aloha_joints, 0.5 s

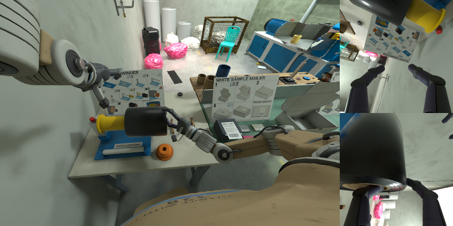R joints 30 44 -88 110 50 -10 39, 460 -140 199, 87 49 4, -1 -6 100, 34, tips 0 -25 146, 0 26 146. L joints 137 3 -111 107 -65 -14 116, 501 53 405, 78 -11 -61, -6 97 -25, 53, tips 0 35 146, 0 -34 146. Torso joints 555. Base. Head -21 47. Camera 92 -30 624, 63 -24 -74, -36 -93 0
[2.385, 0.050, -1.942, 1.876, -1.133, -0.237, 2.028, 0.42, 0.000, 0.035, 0.146, 0.000, -0.034, 0.146, 0.524, 0.765, -1.534, 1.913, 0.877, -0.170, 0.676, 0.27, 0.000, -0.025, 0.146, 0.000, 0.026, 0.146, 0.555, 0.000, 0.000, 0.000, -0.365, 0.824]

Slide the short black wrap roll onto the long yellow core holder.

[2.386, 0.049, -1.942, 1.877, -1.133, -0.238, 2.029, 0.42, 0.000, 0.036, 0.146, 0.000, -0.034, 0.146, 0.547, 0.569, -1.499, 1.818, 0.847, -0.250, 0.617, 0.15, 0.000, 0.001, 0.134, 0.000, -0.012, 0.129, 0.555, 0.000, 0.000, 0.000, -0.363, 0.824]
